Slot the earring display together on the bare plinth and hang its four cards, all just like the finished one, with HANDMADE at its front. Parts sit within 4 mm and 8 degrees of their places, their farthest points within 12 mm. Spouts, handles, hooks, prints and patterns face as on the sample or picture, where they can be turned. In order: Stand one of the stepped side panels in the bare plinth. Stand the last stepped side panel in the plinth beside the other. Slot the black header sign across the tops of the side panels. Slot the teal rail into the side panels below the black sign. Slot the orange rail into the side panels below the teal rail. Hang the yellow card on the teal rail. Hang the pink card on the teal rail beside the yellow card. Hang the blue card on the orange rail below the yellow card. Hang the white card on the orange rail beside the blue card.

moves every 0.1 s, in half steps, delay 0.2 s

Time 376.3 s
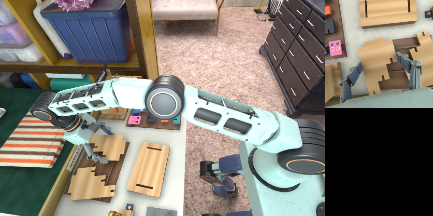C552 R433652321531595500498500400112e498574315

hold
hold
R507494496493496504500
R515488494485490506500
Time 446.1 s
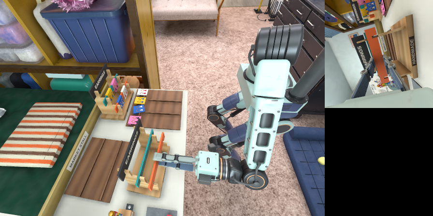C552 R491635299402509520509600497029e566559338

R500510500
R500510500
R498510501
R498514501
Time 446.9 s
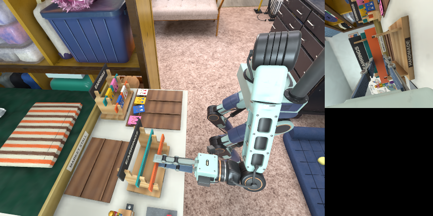C552 R490639298402509520508600498029e565562336

R501518502
R501516502
R498516501498500501500
R498518501500500504500
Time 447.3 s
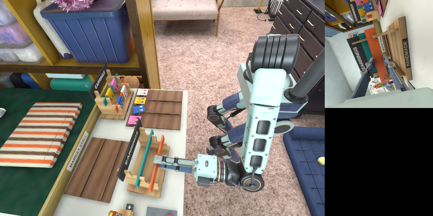C552 R490641298402508520508600497029e565563336

R500520500502500508500
R500520500506500511500
R500520500505500509500
R501518502
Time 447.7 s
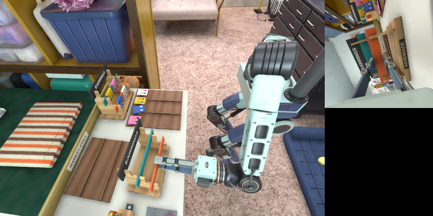C552 R490643299402502520501600496029e565569332

R501516502504500498500
R501516502
R501518502504500495500
hold
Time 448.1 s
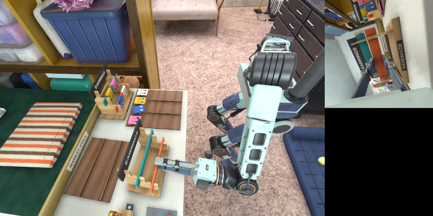C552 R490644299402498520498600500029e566572331

hold
hold
R501510502
R501508502
R501504502
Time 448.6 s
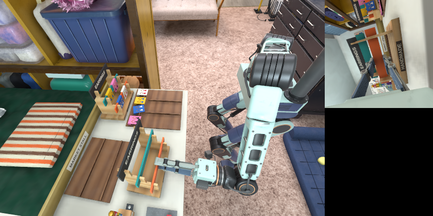C552 R490645299402498520498600500029e566572331

R501502502501500497510
hold
R501500502
hold
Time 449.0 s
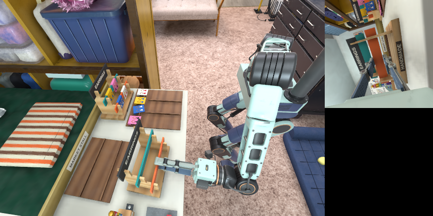C552 R490645299402499520499600500040e566571331

hold
R506500499
R514500497e500502500
R524498494
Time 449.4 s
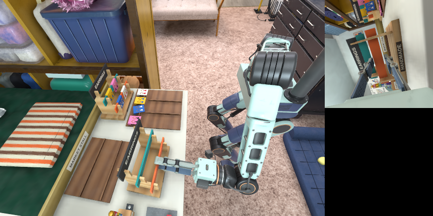C552 R491645299402499520499600501039e566571331

R530496493
R532494492
R528496494
R515498499
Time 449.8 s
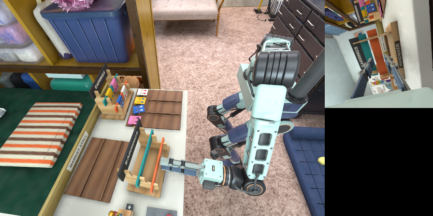C552 R498644297402499520499600501039e568570331

hold
hold
R510486502494500497513
R521470505485500490500
